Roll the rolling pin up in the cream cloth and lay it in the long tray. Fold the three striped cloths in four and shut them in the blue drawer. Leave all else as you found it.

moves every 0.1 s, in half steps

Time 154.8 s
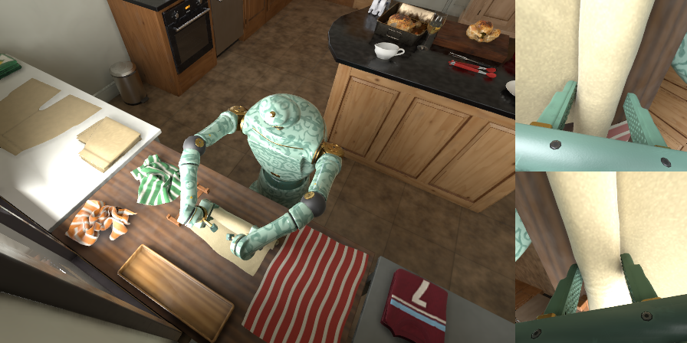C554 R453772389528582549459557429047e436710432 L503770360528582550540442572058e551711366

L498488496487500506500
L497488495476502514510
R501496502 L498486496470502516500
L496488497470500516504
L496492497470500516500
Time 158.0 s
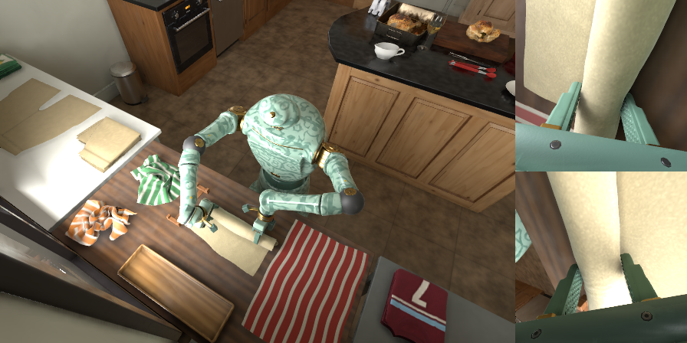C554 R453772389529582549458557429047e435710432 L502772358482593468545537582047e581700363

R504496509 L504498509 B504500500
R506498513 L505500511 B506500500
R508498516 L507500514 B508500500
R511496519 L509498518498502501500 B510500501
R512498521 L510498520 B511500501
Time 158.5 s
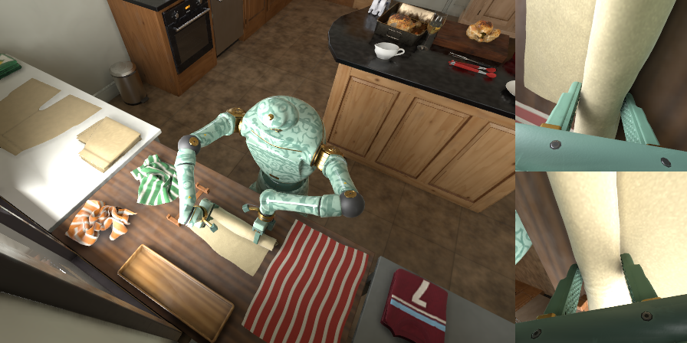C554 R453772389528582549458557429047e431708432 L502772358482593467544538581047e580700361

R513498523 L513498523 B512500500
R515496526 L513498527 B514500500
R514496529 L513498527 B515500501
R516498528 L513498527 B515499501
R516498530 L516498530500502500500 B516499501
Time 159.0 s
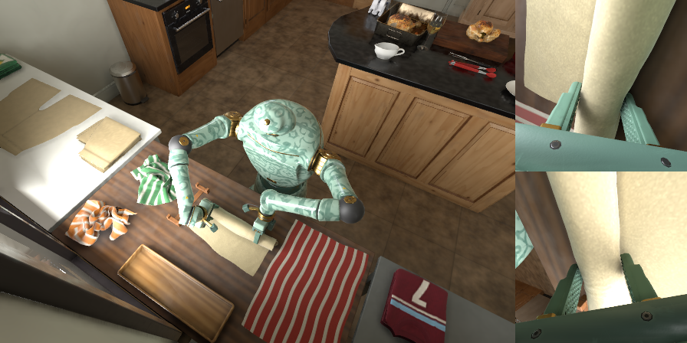C554 R453772389528582549458557429047e422706430 L502772358482593467544538581047e578699355

R517498532e487490515 L515498531 B516500501
R516498530 L514500529 B516500500
R516496530 L514498529500502500500 B516500500
R514496529499498498500 L514498529 B516500501
R515496526 L513498527 B515500501
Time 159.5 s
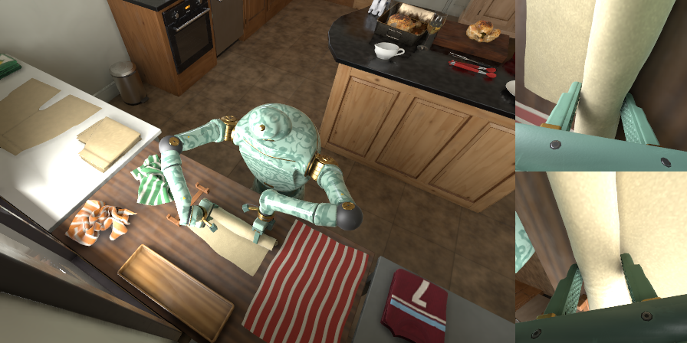C554 R453772389528582549458557429047e414704427 L502772358482593467545537581047e575698348

R516498525 L514498524 B513500500
R514498524 L511498524 B512500500
R512496521 L509498520 B511500501
R510496517 L509498518 B510500501
R509496514 L507498514 B508500500
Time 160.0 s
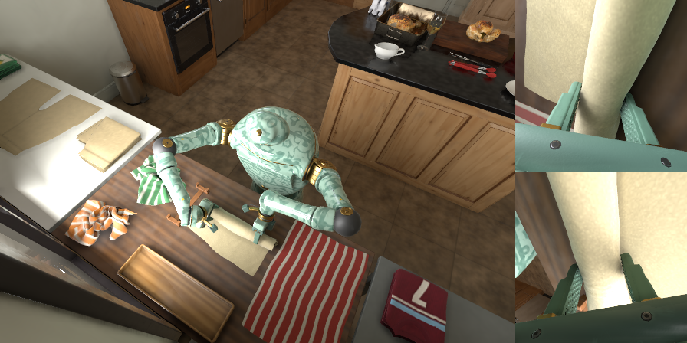C554 R453772389528582549458557429047e408704424 L502772358482593467545537581047e572697343

R505496511 L503498512 B506500500
R503498507 L502498508
R504498505 B501500500
L502498504
hold
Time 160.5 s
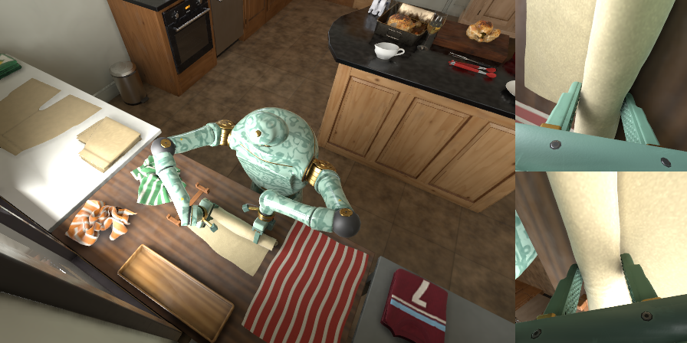C554 R453772389528582549458557429047e407704423 L502772358482593467545537581047e571696341

hold
R504498503500498500510
R504494505502498499511 L499500503500504500500
R503490501
R498488496497498499510
R495486494487498506500 L500500500513500494500
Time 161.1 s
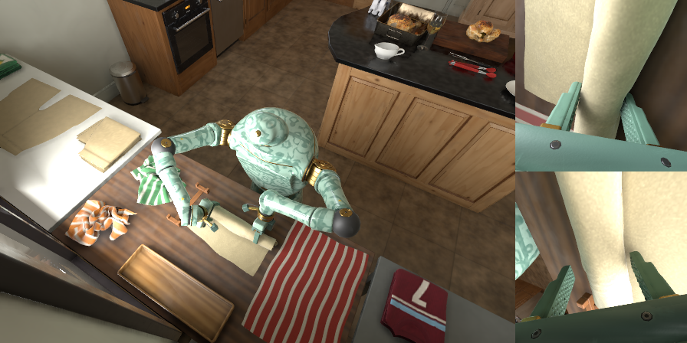C554 R453770389528582550459557429068e407703423 L502772358482593467546537581047e571697341

R494486492477500513510 L500500500524500486500
R495488489472500515500 L499500498530500484500
R494490492470500516504 L499502498528500485500
R495494494470500516500 L501502497529500482500
R497498493470500516500 L502502499529500482500
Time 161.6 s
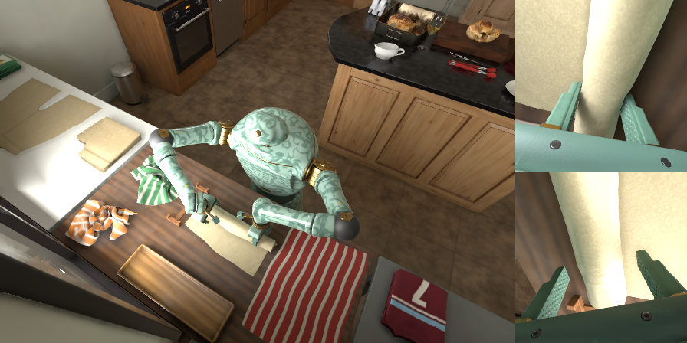C554 R452768386516595528453532418082e405697430 L502773357495600492549510587047e571700340

R497500493470500516500 L500502500530500484500
R498502496471500518500 L500502500530500484500
R499504498471500518500 L500502500529500482500
R499504498472500515503 L502502499529500482500
R496506497472500515500e503480516 L502502499529500482500
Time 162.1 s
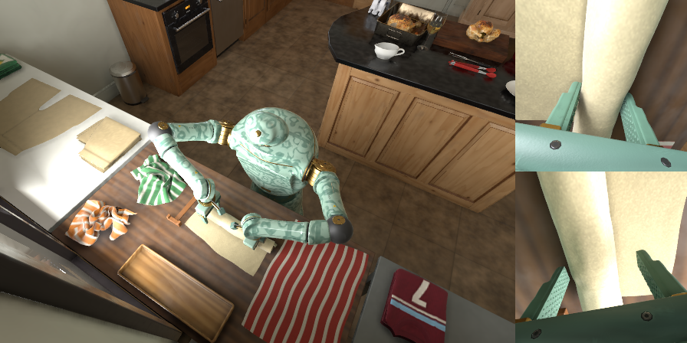C554 R451769385500600501451501413083e404693435 L501772357511598519548478585047e566704339

R496506497470500516500 L502500499529500482500
R497504495471500518497 L502498499529500482500
R497504493473500517491 L502498499529500482500
R497504493470500516500 L502496499530500484500
R497504493472500515494 L502496499528500485500
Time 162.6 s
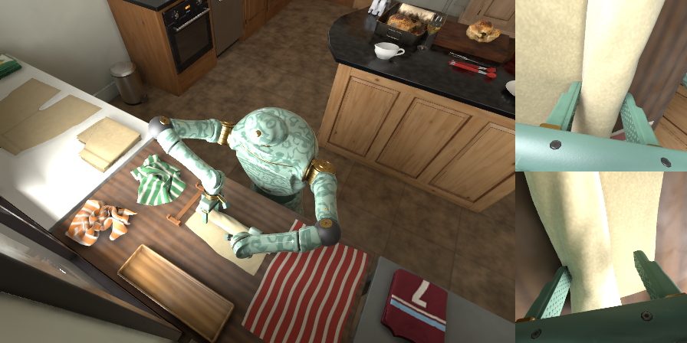C554 R450771383485596475453471417076e406688437 L501772356525586545542449575047e558708338

R497504495483500510500 L500496500517502490500
R497506495495500503490
R499506498
R499506498500500500484
R501504502
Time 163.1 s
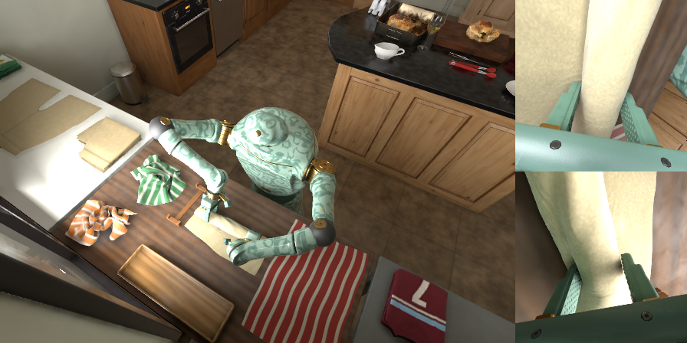C554 R450772382482593468454463419048e407688436 L501772356529581551538442571047e554709338

R501502502498500501495
R501500502
R501500502500502500500
hold
R500498500500500500490
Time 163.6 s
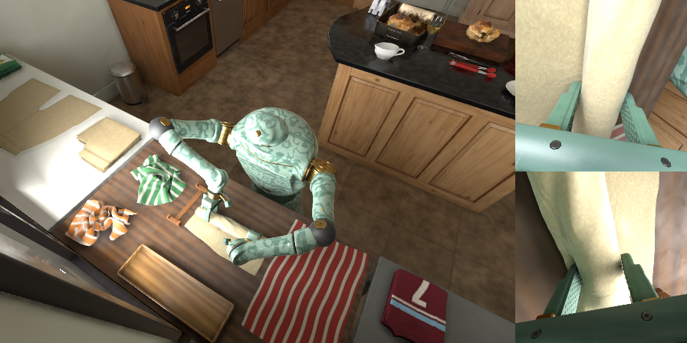C554 R450773383481593468454463419048e407688436 L501772356529581551539442571047e555709338

hold
hold
hold
R499500498498502501500 L503496505504504503510
L503494507504506505511
L501494502
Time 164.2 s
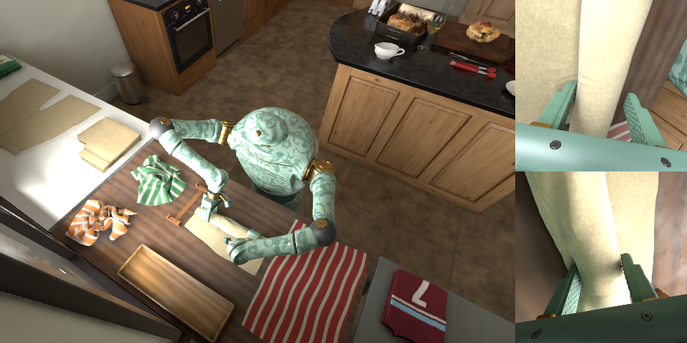C554 R450773383481593467455462419047e407688436 L501771356529581551540441571058e555709338

R498500501502502499500 L499492498501502502510
R498500501512504492500 L496486495488502508500
R497500499523502487500 L496488491478500515510
R498500501528500485500 L496488491473500517500
R500500500529500482500 L494490492471500518504
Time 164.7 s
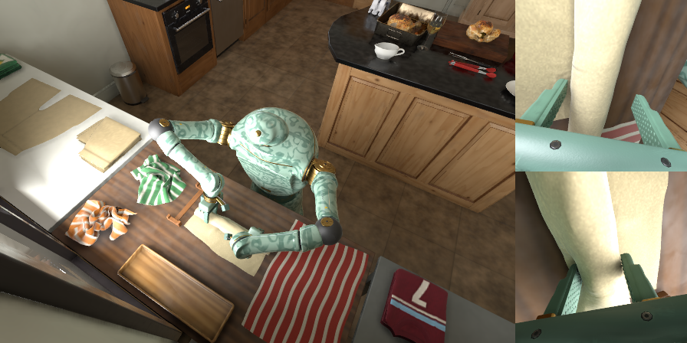C554 R449773382488597481451477416047e405690436 L500768355522589540546454576078e559705339

R500500500529500482500 L495494494469500519500
R500500500529500482500 L496498495469500519500
R501500502530500484500 L497500495470498516500
R501500502530498484500 L498502496470498516500
R500500500529498482500 L499504498473500517500e525486506
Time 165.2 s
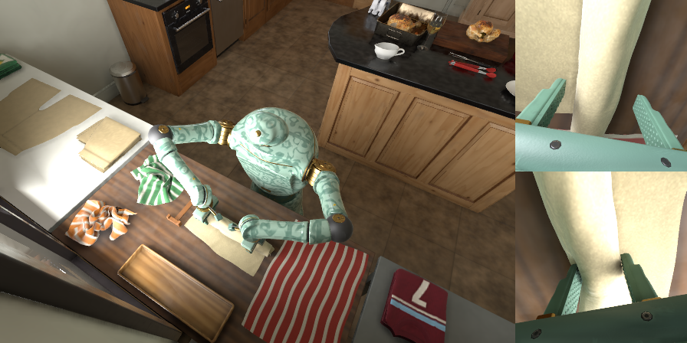C554 R449773382503600505449506414047e405695432 L499768353508598516550482585082e567701339

R500500500529500482500 L500504500473500517503
R500498500529500482500 L499504498471500518500
R501496502530498484500 L497504499471500518497
R501496502528498485500 L496504497471500518500
R500494500529498482500 L496504495471500518494
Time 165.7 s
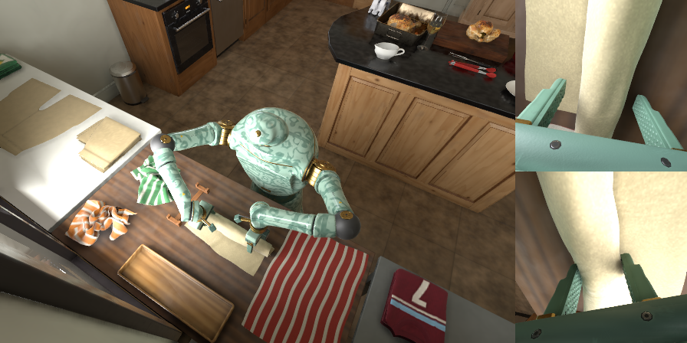C554 R449773381518593532453537420047e407701425 L499770352492599489550513586082e572698341

R500494500529500482500 L496504495471500518500
R500494500527500483500 L496504495472500515494
R502496499517500490500 L496504497483500510500
L498506496495500504490
L499506498
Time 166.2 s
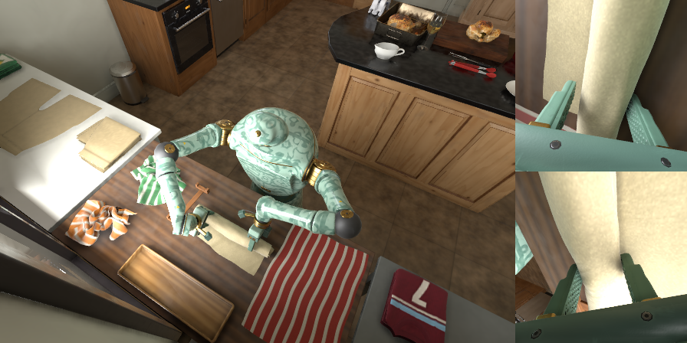C554 R449772381529581551459559430047e411705419 L497772351480593469547537580060e572698341

L500506500500500500484
L502504504
R501496502499498498500
L504502503
L502502504499500498495
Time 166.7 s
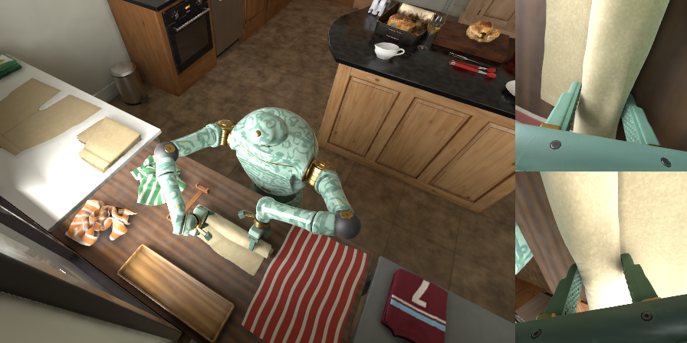C554 R449772381529581551458558430047e411705419 L497772351479593469546537580047e572698341

L502502504499500498490
hold
hold
hold
hold
hold
hold
R500496500
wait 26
R503494505499498498510 L503502501501502497500
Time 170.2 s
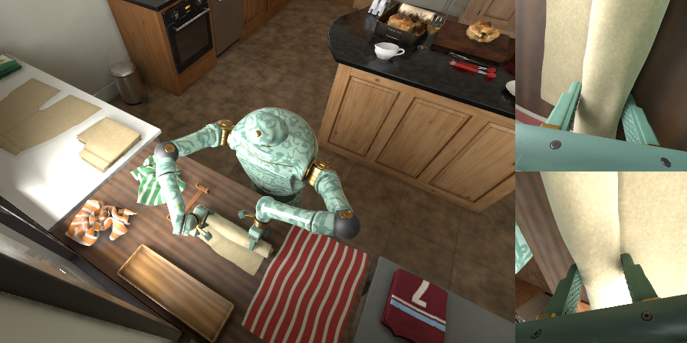C554 R449772381529581550459558430047e411705419 L497772351480593468546538581047e572698341

R503492507501496497511 L504502500500502496500
R502488504 L502502499498500496500
R499488498498498501510 L502502499500500496500
R497488495487500506500 L502504499512500492500
R496488491476500511510e491472524 L502504499524500484500
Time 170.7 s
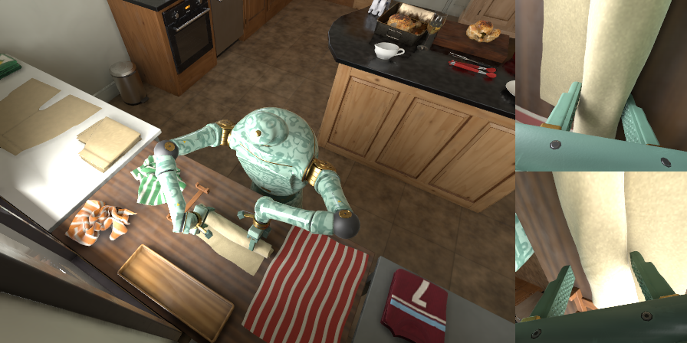C554 R449769381528583548459556427068e410703420 L498772351483594471547534581047e571698341

R496488491470500516500 L504506498529500482500
R496490491471500518504 L504506498531500481500
R495494494471500518500 L504506500531500481500
R495500494470500516500 L503506501531500481500
R497502495470500516500 L503506501530500479500
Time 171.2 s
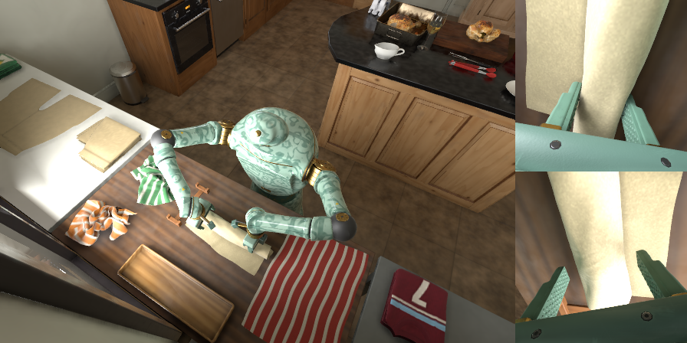C554 R447768379514596524453527416082e407696428 L497772350498600497550504587047e568701340

R498502496470500516500 L503506501530500479500
R499502498470500516500 L503508501531500481500
R499504498470502516503 L504506503533500480500
R499506498471502518500 L504506503531502481500
R498506496471500518497e500482518 L504504503531502481500
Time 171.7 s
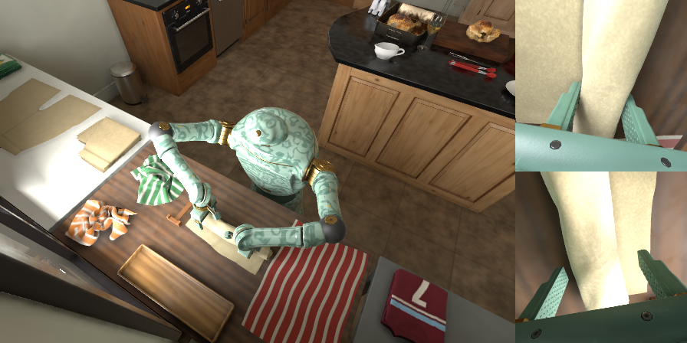C554 R447769378498600496451496413085e405692434 L497772349515596524548472583047e560704339

R498504496470500516500 L504502503532500483500
R497504495470500516494 L503502501534500482500
R497504493470500516500 L503500501531500481500
R497504493472500515494 L501498502527500483500
R497504495483500510500 L501498502517500490500
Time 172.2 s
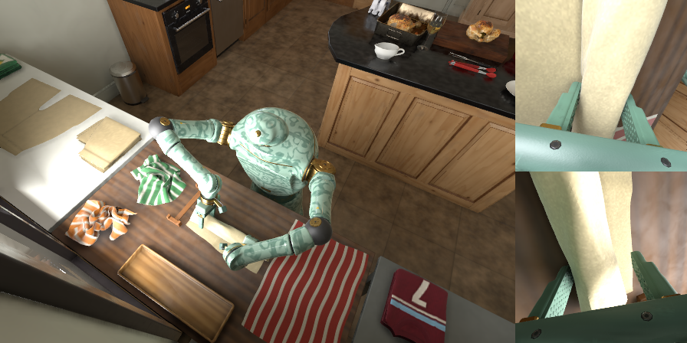C554 R446771376483594469454465418070e406688437 L497772349529583548541444572047e550708339

R498506496495500503490 L502500504507502497500
R499506498500500500500
R500506500500500500484
hold
R503502501
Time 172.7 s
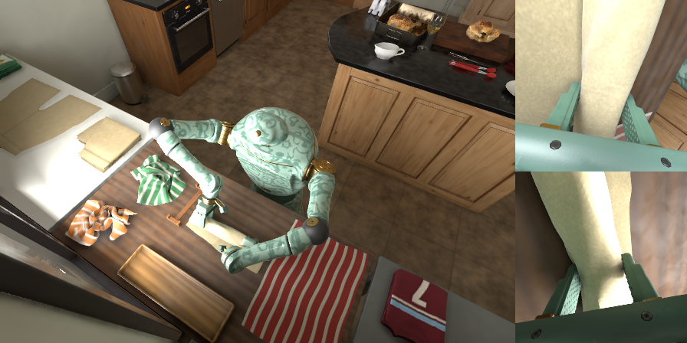C554 R446772376482593467454463419049e406689436 L497772349530581550539442571047e549709339

hold
R501500502500500500490
R500500500500500500490
R500500500500500500490
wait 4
R499500498499502503500 L503500505506504504510
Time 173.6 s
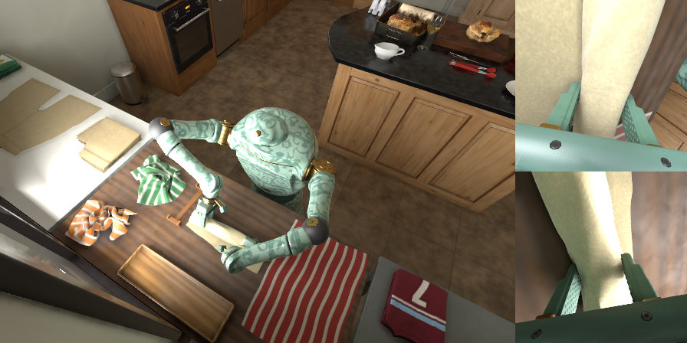C554 R446772376483593467454463419048e406689436 L497772349530581550539442571047e549709339

R499502498 L504496509507506506511
L503494505
R499502498502502499500 L497494499501504502510
R499502498512502492500 L495490494490502507500
R498502496524500486500 L493490490478500515510
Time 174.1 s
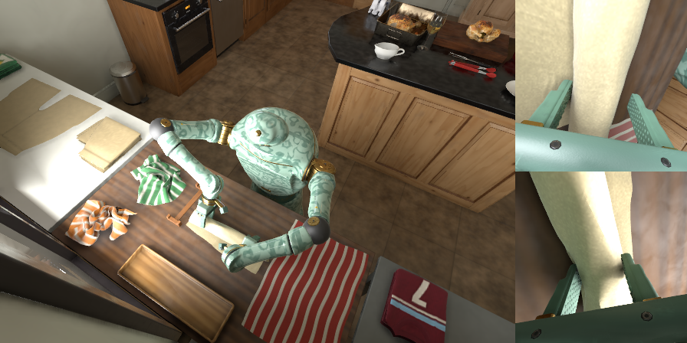C554 R446773376483594470453466418048e407689435 L497770349528583549543444571068e550707339

R498502496530500484500 L493488490473500517500
R499504498530502484500 L493490490471500518504
R497504499529500482500 L493494490471500518500e535474504
R500504500531500481500 L496498491471500518500
R500504500532500483500 L497500495471500518500
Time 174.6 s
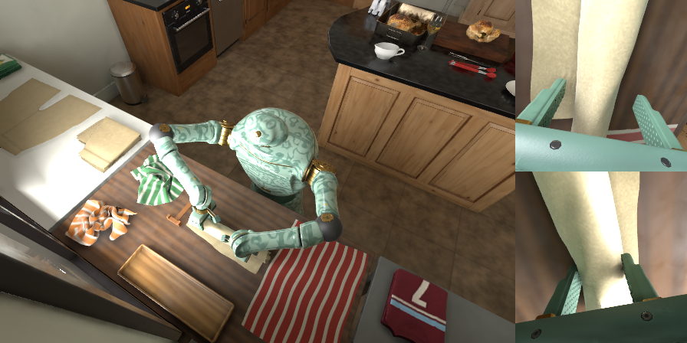C554 R445772374498600496450496413048e406694432 L495768346513596525549472582082e559701340

R500504500532500483500 L496502495471500518500
R501504502531500481500 L496504497471500518500
R500502500531500481500 L496504497471500518503
R500502500532498483500 L498504496471498518500
R500500500532498483500 L498506496471498518500
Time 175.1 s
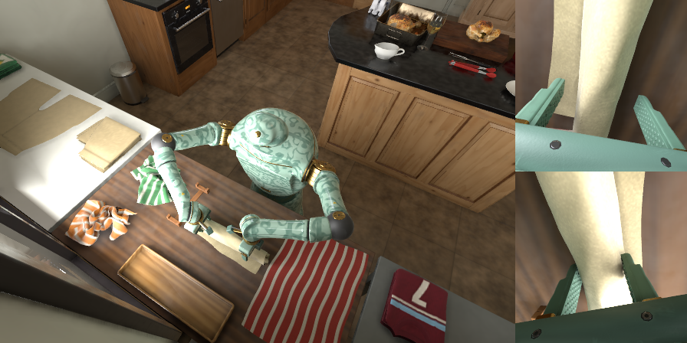C554 R445772374513596524452527417048e409699424 L494770345497600498551503586085e567699340

R500498500529498482500 L496506495471500518497
R500496500529498482500 L495504494473500517491
R500496500531498481500 L495504494473500517500
R502494499527500483500 L495504494473500517494
R502496499517500490500 L496504495483500510500
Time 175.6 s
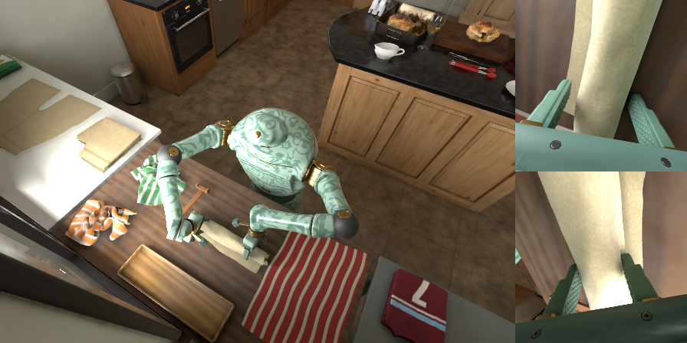C554 R444772373527584547458554427048e415705414 L493771343483595474548531582070e571698341

L496504497495500503490
L499506498
L500506500500500500484
L502504504
hold
